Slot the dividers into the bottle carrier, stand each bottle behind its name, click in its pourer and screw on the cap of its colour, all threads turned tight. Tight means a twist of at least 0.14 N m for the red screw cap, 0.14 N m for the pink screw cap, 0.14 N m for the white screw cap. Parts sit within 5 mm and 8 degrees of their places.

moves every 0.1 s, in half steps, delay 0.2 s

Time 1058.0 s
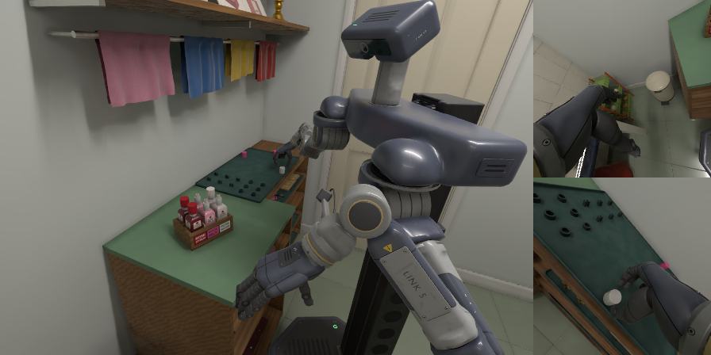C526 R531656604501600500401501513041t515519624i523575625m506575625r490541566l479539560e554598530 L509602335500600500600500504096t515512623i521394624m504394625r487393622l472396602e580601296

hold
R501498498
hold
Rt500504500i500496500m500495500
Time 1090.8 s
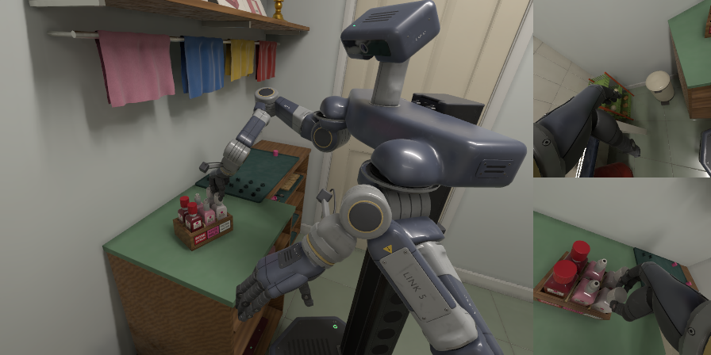C526 R461628470500600500435500576023t522527624i524567626m505563625r490543556l478542551e506549517 L509603335500600500600500504096t515512623i521394624m504394625r487393622l472396602e580601296

hold
Rt496524492m501491496
hold
R503500500500498500500
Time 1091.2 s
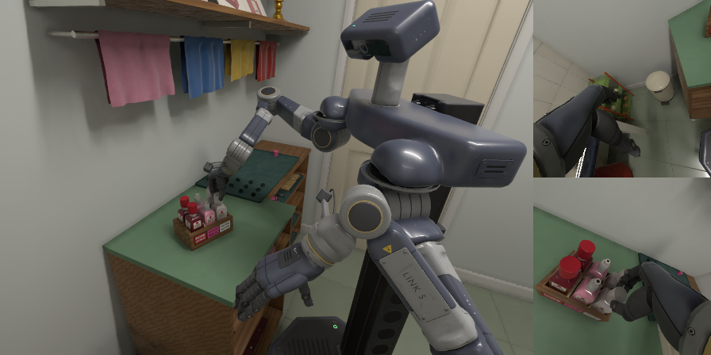C526 R461628469500600500433500574023t520527624i523567625m505563625r490543556l478542551e506549517 L508603335500600500600500504096t515512623i521394624m504394625r487393622l472396602e580601296

R503500500500490500500t497516495i499489497m501493497
R503498503500486500500
R503498503500490500500t499518495m500491497
Rt500519494
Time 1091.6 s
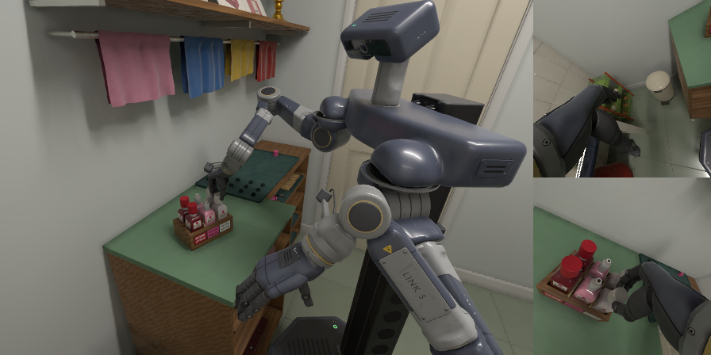C526 R461628469500600500429500571024t516526624i524566625m506565625r490543556l478542551e507549518 L508603335500600500600500504096t515512623i521394624m504394625r487393622l472396602e580601296

Rt500522494i498488497m500490497
Rt500525492i498487496m500489496
hold
hold
R502500501500512500500
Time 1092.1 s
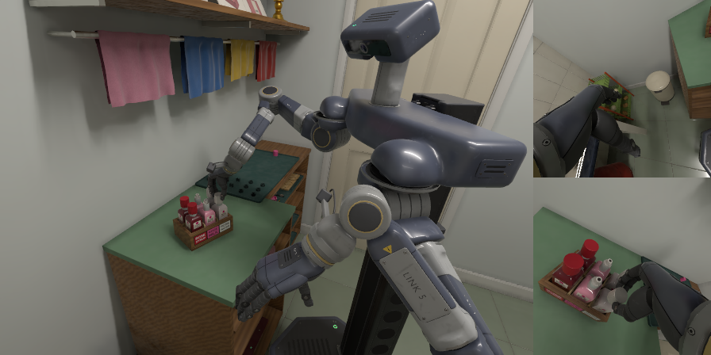C526 R461628469500600500428500569024t515526624i524566625m506565626r490543556l478542551e508549518 L508603335500600500600500504096t515512623i521394624m504394625r487393622l472396602e580601296

R502500501500530500500
R501500498500530500500
R503500500
R503498503500504500500
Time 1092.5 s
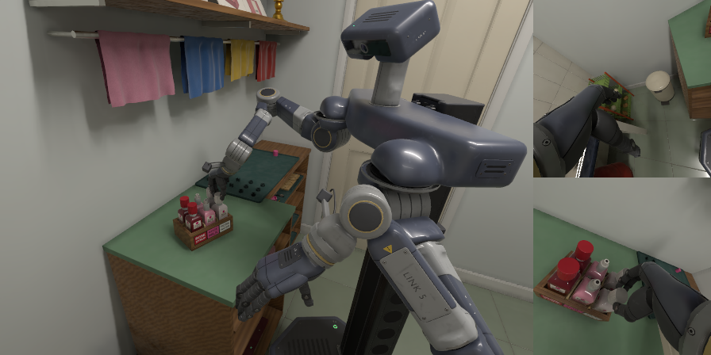C526 R461628469500600500439500580023t512527624i524565625m506565626r490543556l478542551e504551516 L508603335500600500600500504096t515512623i521394624m504394625r487393622l472396602e580601296

R503498503
hold
Rt505524492m500488495
R503500500500506500500
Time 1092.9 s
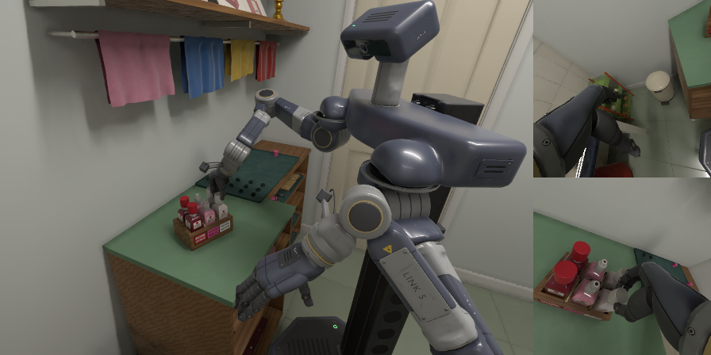C526 R461628469500600500441500581023t512527624i524565625m506566626r490543556l478542551e504551516 L509603335500600500600500504096t515512623i521394624m504394625r487393622l472396602e580601296

R503500500500514500500
R503500500500514500500
R502498501500508500500
hold
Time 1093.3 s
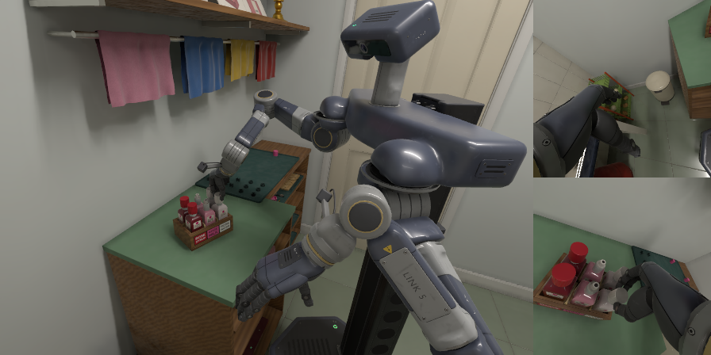C526 R461628469500600500447500585023t513527624i524565625m507566626r490543556l478542551e503552514 L508603335500600500600500504096t515512623i521394624m504394625r487393622l472396602e580601296

hold
hold
Rt506524492
hold
R503498500
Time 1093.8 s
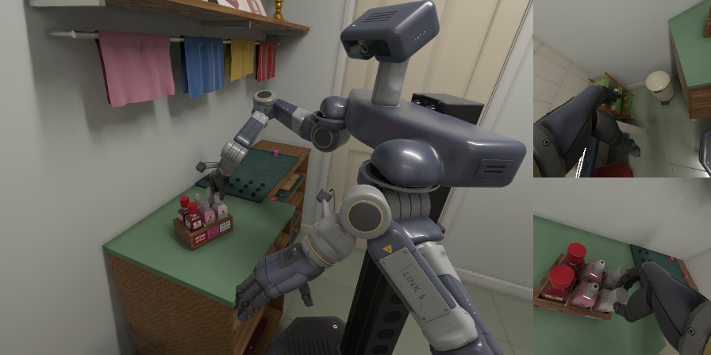C526 R461628469500600500448500585023t513527624i524565625m507566626r490543556l478542551e503552514 L508603335500600500600500504096t515512623i521394624m504394625r487393622l472396602e580601296

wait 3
Rt502511497i499494498m500494498
Rt500499500i500501500m500501500
Rt500498500i500502500m500502500
Rt500498500i500503500m500503500
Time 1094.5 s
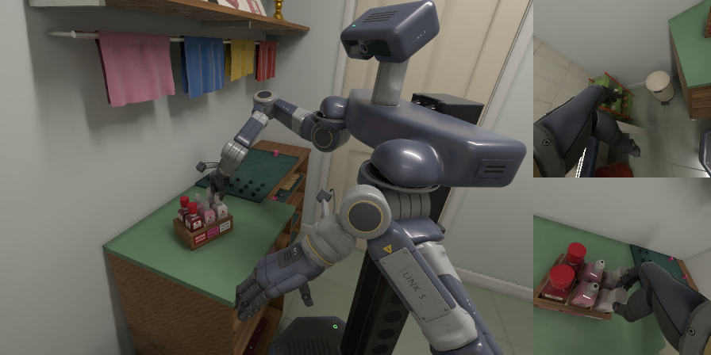C526 R461628469500600500448500585025t514525624i525566625m507566626r490543556l478542551e503552514 L508603335500600500600500504096t515512623i521394624m504394625r487393622l472396602e580601296

Rt500497500i500503500m500503500
Rt500494500i500507500m500508500r500498502l500499502
Ri499506500m500508499r500499503l500499503
Rt501497500m500505499r500498507l501498506
Rm500501500l500499504
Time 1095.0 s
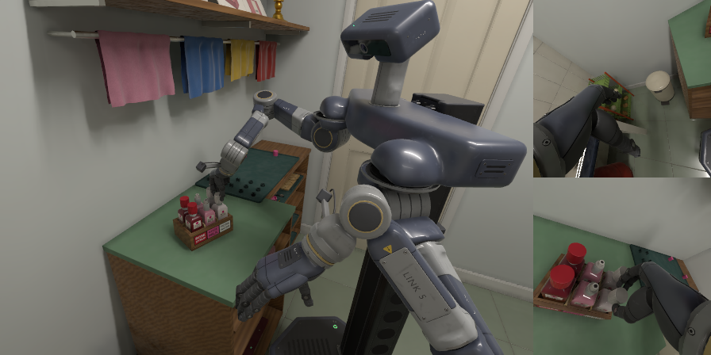C526 R461628469500600500448500585037t514521624i525572625m506573626r490542557l478541552e503552514 L509603335500600500600500504096t515512623i521394624m504394625r487393622l472396602e580601296

Rm500499500l500500503
R503484505i500502500r500500502l500500502e504486501
R504462511r500500502e515470510
R511454534r500500502e537476530
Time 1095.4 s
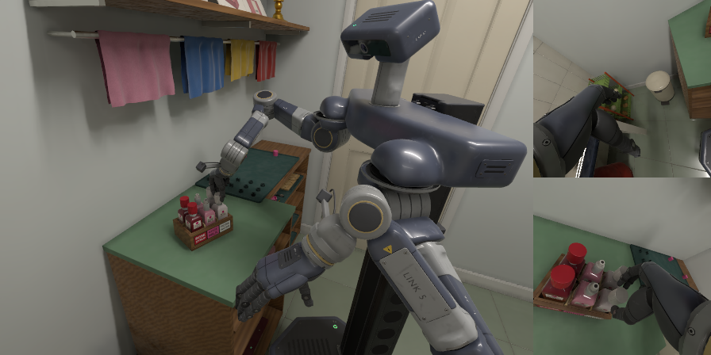C526 R461628469500600500448500585041t515519624i524574625m506575625r490540563l478540557e503551514 L509603335500600500600500504096t515512623i521394624m504394625r487393622l472396602e580601296

R520460568500502500500i500499500r500500502l501500501e564498554
R528478592500504500500e586518569
R530504604
R528524602500502500500l500499501
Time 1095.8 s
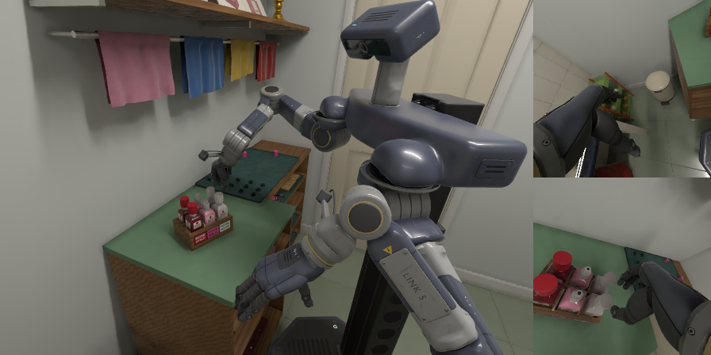C526 R463619480500600500449500586041t515519624i524575625m506575625r490540565l479540559e516550525 L508603335500600500600500504096t515512623i521394624m504394625r487393622l472396602e580601296

R528532599500504500500e591508540
R528536599500504500500e589506530
R528536599500504500500e588506525
R529538598e583508518
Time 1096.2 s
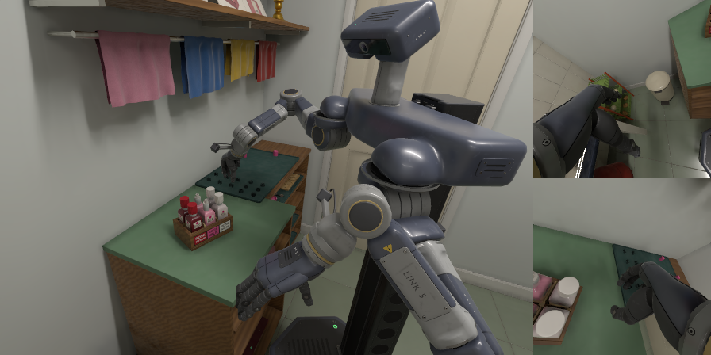C526 R469624502501600500451500587041t515519624i524574625m506575625r490540566l479539560e537552535 L509603335500600500600500504096t515512623i521394624m504394625r487393622l472396602e579601296

R529538598502504501500e571510511
R527538597e568510508
R527536597500502500500e562512503
R523532583500502500500e546512501
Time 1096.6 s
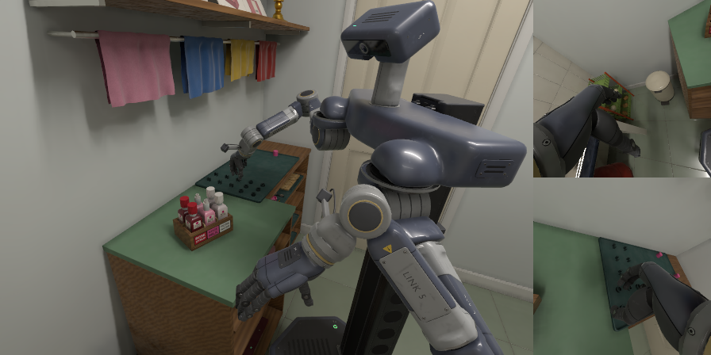C526 R475633524500600500453500588041t515519624i524574625m506575625r490540566l479539560e553554538 L509602335500600500600500504096t515512623i521394624m504394625r487393622l472396602e580601296

R518522563502502501500e531510500
R511512537502502501500e516504500
R506504512
hold
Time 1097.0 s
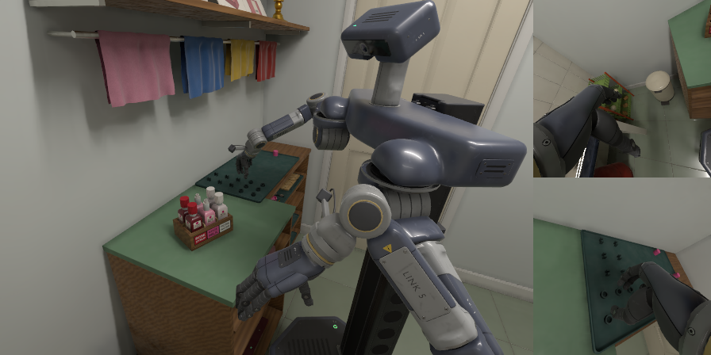C526 R479640541500600500454500589041t515519624i524574625m506575625r490540566l479539560e561556538 L509602335500600500600500504096t515512623i521394624m504394625r487393622l472396602e579601296

R501498498
hold
B498497500
B494488500
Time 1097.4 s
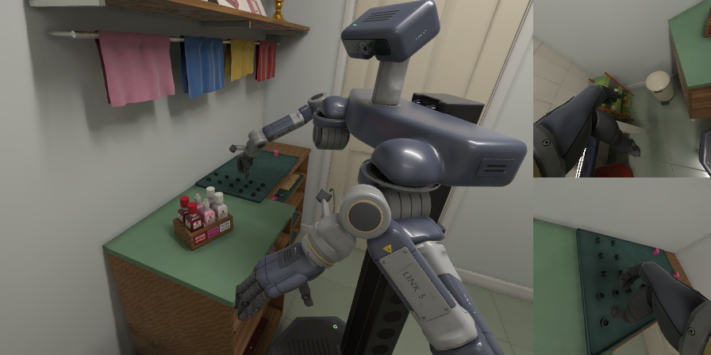C526 R479640542500600500455500589041t515519624i524574625m506575625r490540566l479539560e561556538 L508603335500600500600500504096t515512623i521394624m504394625r487393622l472396602e580601296

B489476500
B483465500
B478456500
B475450501
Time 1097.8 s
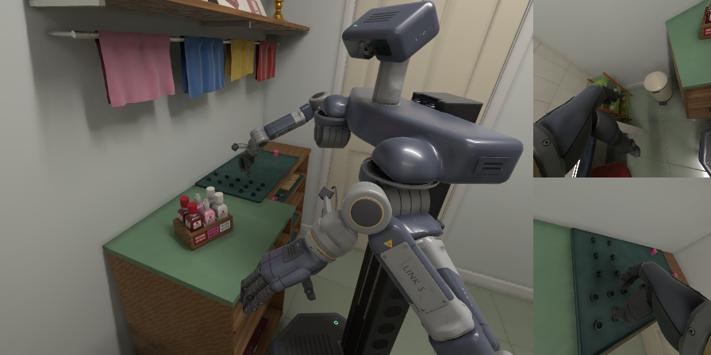C526 R483639550500600501455500589041t515519624i524574625m506575625r490540566l479539560e565556547 L512603343500600500600500504096t515512623i521394624m504394625r487393622l472396602e584601306

B473446501
B473445500
B474446500
B476450501
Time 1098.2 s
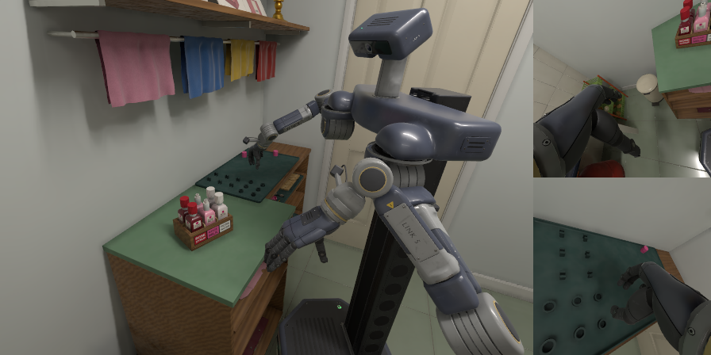C526 R494640575500600500455500589041t515519624i524574625m506575625r490540566l479539560e576556571 L524602368500600500600500505096t515512623i521394624m504394625r487393622l472396602e595601330

B478457501
B482465500
B488476500
B494487500
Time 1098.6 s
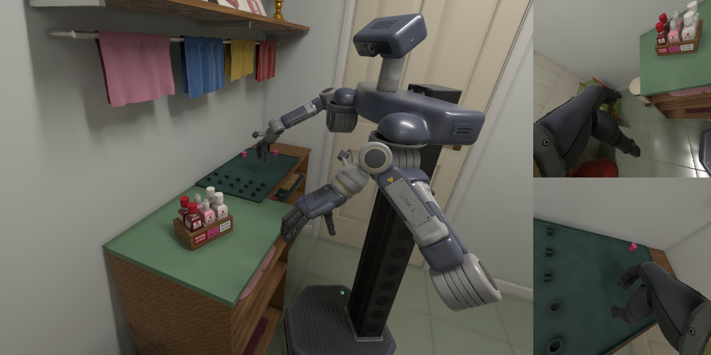C526 R503640596500600500454500589041t515519624i524574625m506575625r490540566l479539560e584556591 L533602389500600499600500505096t515512623i521394624m504394625r487393622l472396602e604601350

hold
hold
R500498497500500500500
hold
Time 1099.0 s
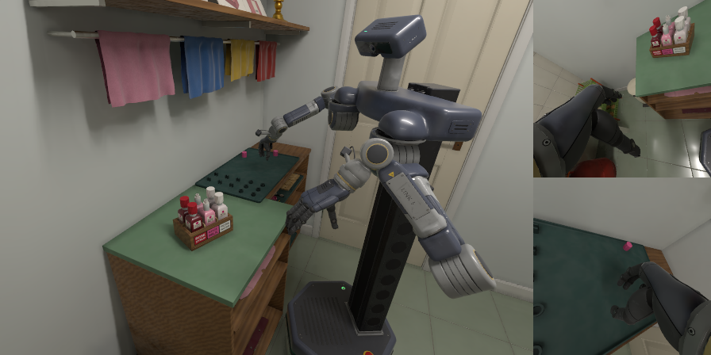C526 R504640598500600500454500589041t515519624i524574625m506575625r490540566l479539560e585556594 L534603391500600500600500505096t515512623i521394624m504394625r487393622l472396602e605602353

hold
hold
hold
hold
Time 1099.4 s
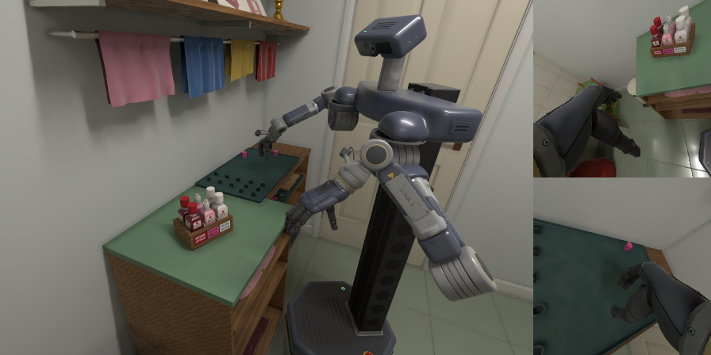C526 R504640598500600500454500589041t515519624i524574625m506575625r490540566l479539560e586556594 L534602392500600500600500505096t515512623i521394624m504394625r487393622l472396602e605601353

hold
R508502519
R513504541500502500500
R521508566
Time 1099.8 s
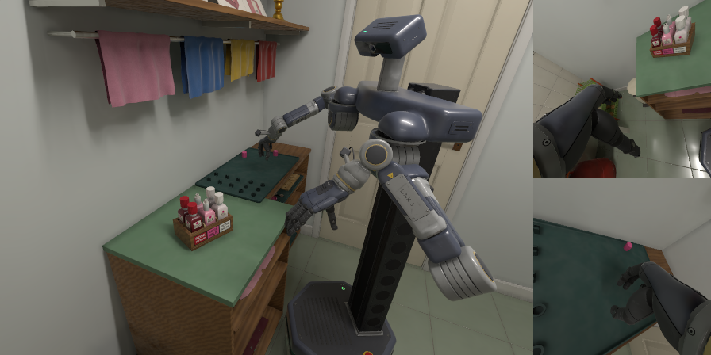C526 R504640600500600500454500589041t515519624i524574625m506575625r490540566l479539560e586556594 L534603391500600500600500505096t515512623i521394624m504394625r487393622l472396602e605601353

R526510583500502500500e528500497
R528512592500504500500e521496496
R527512597e517502498
R527512597502502501500e514508499
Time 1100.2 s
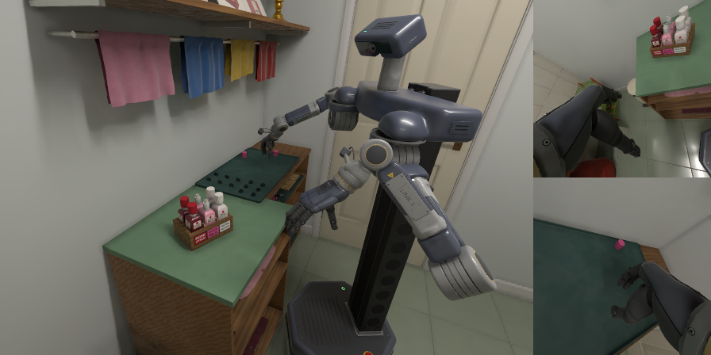C526 R509643617501600499456501590041t515519624i524574625m506575625r490540566l479539560e592556594 L534602392500600500600500505096t515512623i521394624m504394625r487393622l472396602e605601353

R529512595502504501500e508510499
R529512595e499516502
R527510597502504501500e496520502
R527512594e490524502
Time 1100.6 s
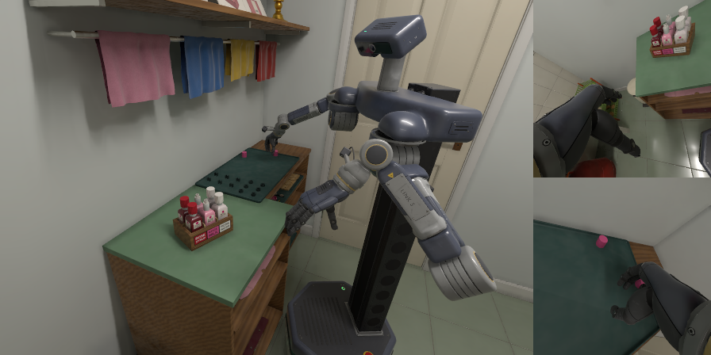C526 R515646638500600500458501591041t515519624i524574625m506575625r490540566l479539560e593558594 L534602392500600500600500505096t515512623i521394624m504394625r487393622l472396602e605601353

R527514594500502500500
R527514594500504500500
R525512590
R522512569503502500500
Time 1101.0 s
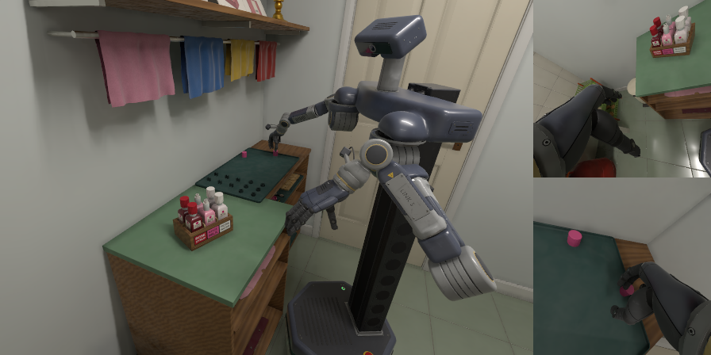C526 R520649660500600499461501592041t515519624i524574625m506575625r490540566l479539560e590566594 L534602392500600500600500505096t515512623i521394624m504394625r487393622l472396602e605601353

R515512545
R508506522
R505500507
hold
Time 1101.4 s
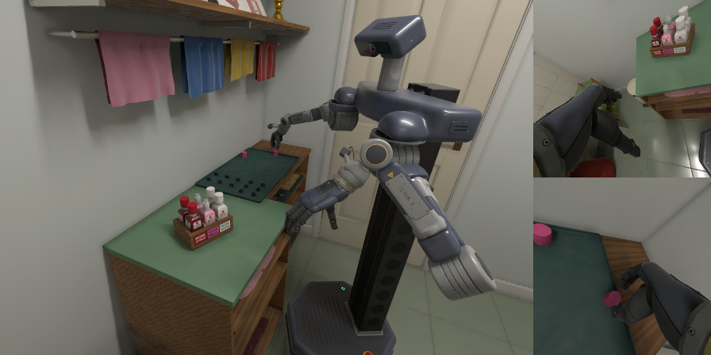C526 R523652671500600500462500592041t515519624i524574625m506575625r490540566l479539560e585573594 L534602392500600500600500505096t515512623i521394624m504394625r487393622l472396602e605601353

hold
hold
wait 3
R503512497
R503526497e490514500
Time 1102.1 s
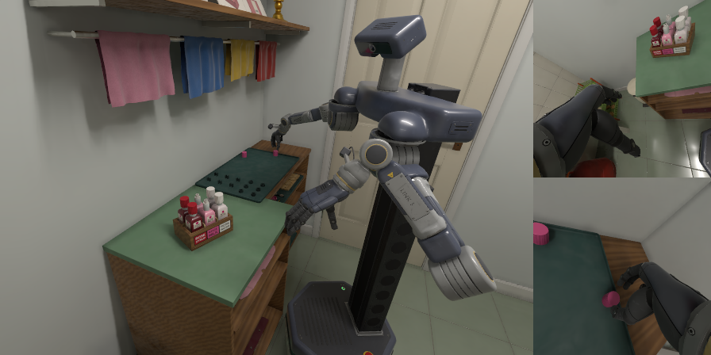C526 R523652671500600500462500592041t515519624i524574625m506575625r490540566l479539560e585573594 L534602392500600500600500505096t515512623i521394624m504394625r487393622l472396602e605601353

R501532498e486516499
R502530501
R503520500
hold
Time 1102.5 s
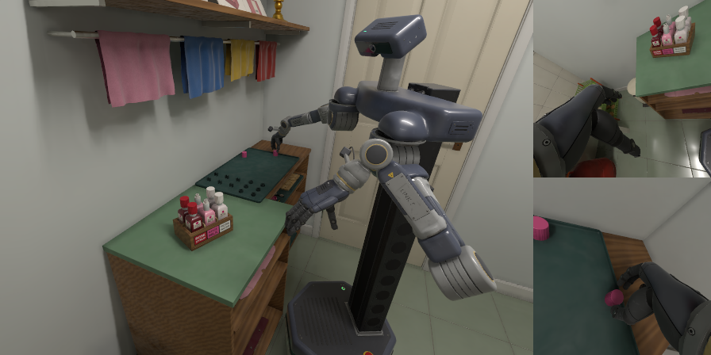C526 R523658671500600500462500592041t515519624i524574625m506575625r490540566l479539560e583577593 L534602392500600500600500505096t515512623i521394624m504394625r487393622l472396602e605601353

hold
Rt500503500i500497500m500496500
Rt500504500i500496500
Rt500504500i500496500m500496500
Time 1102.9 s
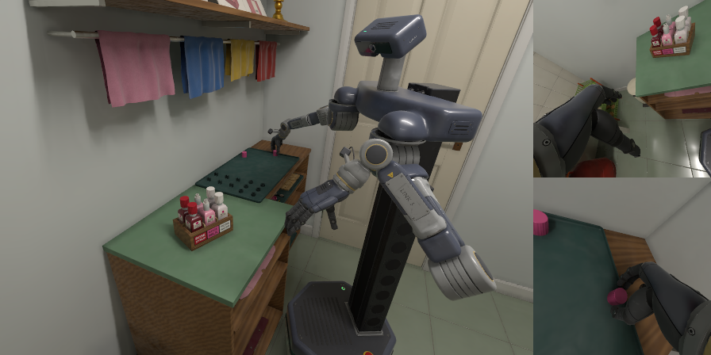C526 R524659671500600500462500592040t515519624i524574625m506574625r490540566l479539560e583578593 L534602392500600500600500505096t515512623i521394624m504394625r487393622l472396602e605601353

Rt500503500i500496500m500496500
Rt500503500i500496500m500496500
Rt500503500i500496500m500496500
Rt500503500i500496500m500496500
Rt500499500i500496500m500495500
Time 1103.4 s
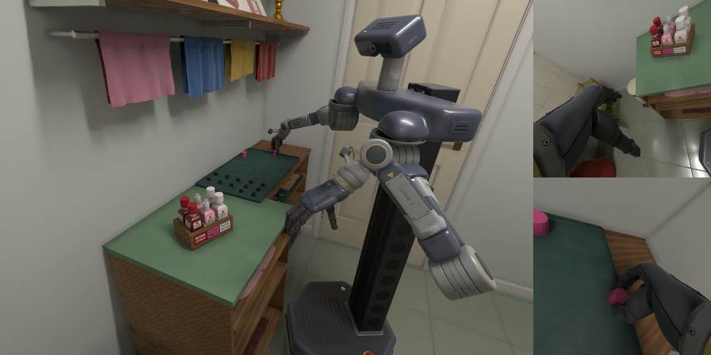C526 R524659671500600500462500592029t515524624i524568625m506568625r490540566l479539560e583578593 L534602392500600500600500505096t515512623i521394624m504394625r487393622l472396602e605601353

Rt500504500i500499500m500499500
Rt501514497i499495499m500495498r500500498l500501498
Rt502525493i498492497m499492496r500500497l501500497
Rt502525492i498489496m499489495l501501497
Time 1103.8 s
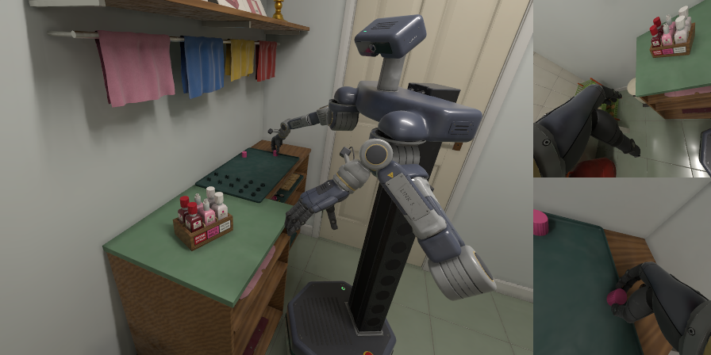C526 R524659671500600500462500592027t515524624i524566625m507566625r490540566l479539560e583578593 L534602392500600500600500505096t515512623i521394624m504394625r487393622l472396602e605601353

R501496496t502525492i498487496m499487495r500500497l501501497
R496480486500492500500r500500497
R491464472500482500500l500500498
R483460448500466500500r500500497l500500498
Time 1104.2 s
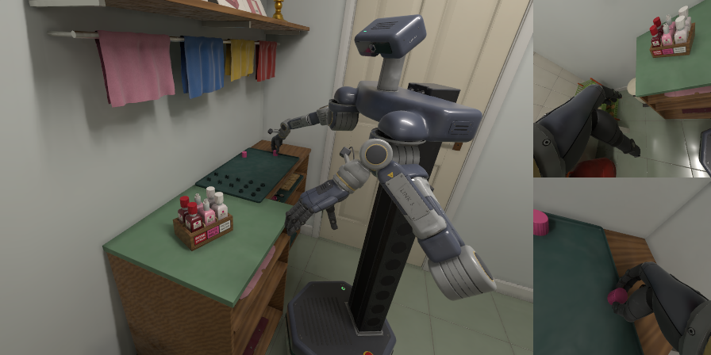C526 R523659670500600500461500592024t515527624i523565625m506566625r490540562l479540556e584577593 L534602392500600500600500505096t515512623i521394624m504394625r487393622l472396602e605601353

R473464425500452500500e555480496
R468468415499446502500r500501497l500501498e549488493
R467476414499444502500e540500491
R465480416499444502500e529508493
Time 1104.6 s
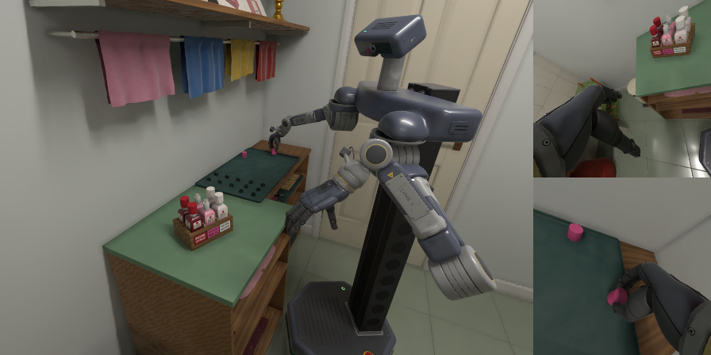C526 R519651658501600500436500577024t515526624i523565625m505565625r490540559l479540553e595572593 L534603392500600500600500505096t515512623i521394624m504394625r487393622l472396602e605601353

R467482414500444500500r499501499l500501498
R467480414500444500500
R467482414499444502500
R468484415499444502500r500501499e496516499
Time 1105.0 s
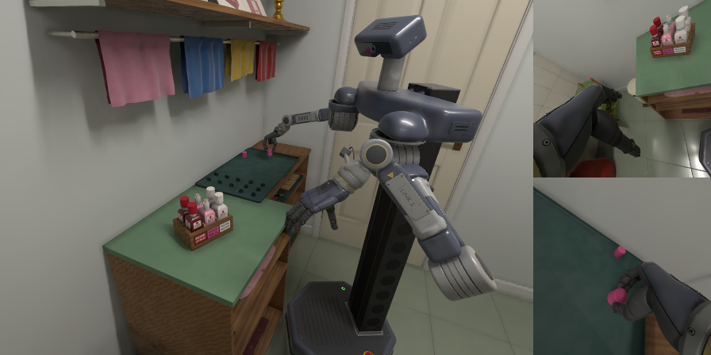C526 R511647639500600501410500544024t515526624i523565625m505565625r490541557l478542551e600574591 L534602392500600500600500505096t515512623i521394624m504394625r487393622l472396602e605601353

R468482415498446499500
R467482414498446499500
R467484414499444502500
R467482417499444502500e471506505
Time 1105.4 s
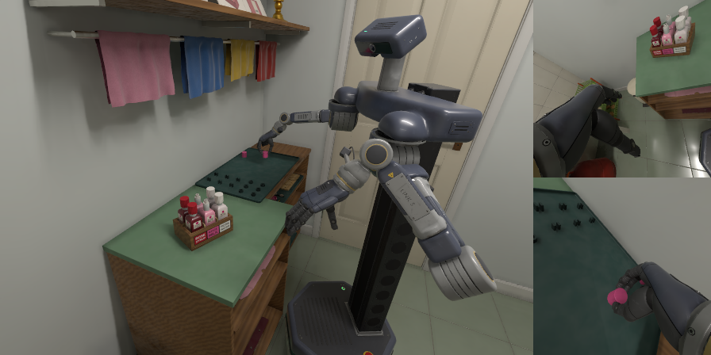C526 R503643618500600500400500498024t515526624i523565625m505565625r490542556l478542551e598577591 L534602392500600500600500505096t515512623i521394624m504394625r487393622l472396602e605601353

R470482422500448500500e467500506
R477486436500458500500e467500506
R484490453500470500500e476498504
R492492475500484500500
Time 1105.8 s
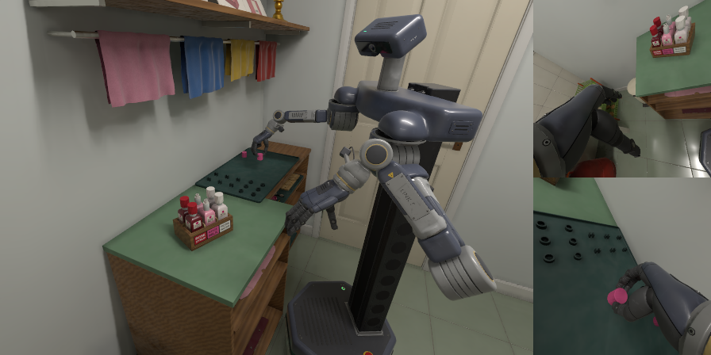C526 R496640603500600500407500463024t515526624i523565625m505565625r490542556l478542551e592578592 L534603392500600500600500505096t515512623i521394624m504394625r487393622l472396602e605601353

hold
hold
hold
hold
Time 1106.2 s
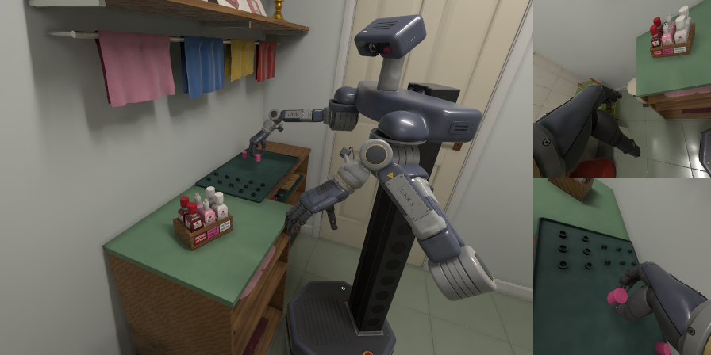C526 R495639598500600500411500454024t515526624i523565625m505565625r490542556l478542551e590578593 L534603391500600500600500505096t515512623i521394624m504394625r487393622l472396602e605601353

hold
B501503500
B505511500
B511522499
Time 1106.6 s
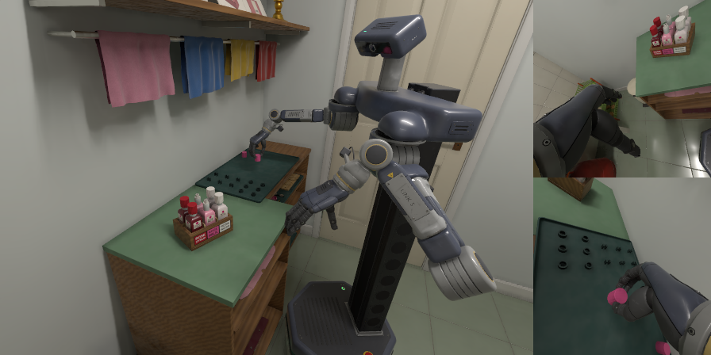C526 R495639598500600500411500454024t515526624i523565625m505565625r490542556l478542551e590578592 L534602391500600500600500505096t515512623i521394624m504394625r487393622l472396602e605601353

R499496492500500500500 B517533499
B521543499
B525550499
B527554499
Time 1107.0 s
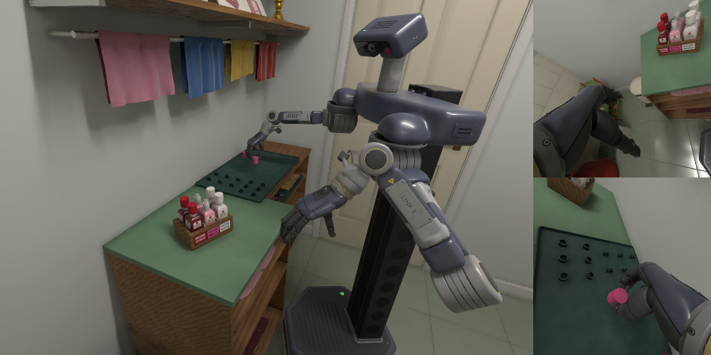C526 R489639585500600500411500454024t515526624i523565625m505565625r490542556l478542551e584578579 L528602378500600499600500504096t515512623i521394624m504394625r487393622l472396602e599602339

B527556499
B527555499
B525551499
B522545499
